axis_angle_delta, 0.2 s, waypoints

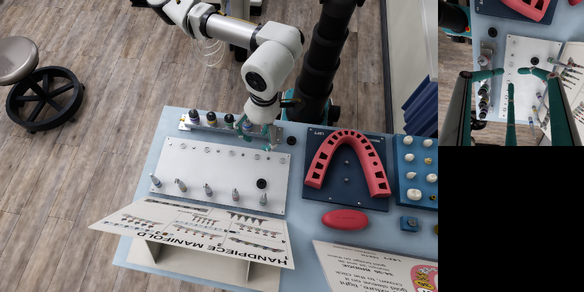R 509 -179 121, -1 -1 -100, 94 -35 -1, 38, tips 0 -25 200, 22 12 200, -22 13 200. Base. Camera 906 -146 868, -42 -17 -89, -22 97 -8

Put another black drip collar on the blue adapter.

position: 5.9 1.7 -5.1; rotation: 0.04 -0.20 0.98 3.8; gripper: 3.8; index: 0.0 0.0 0.0; middle: 0.0 0.0 0.0
base: 0.0 0.0 0.0
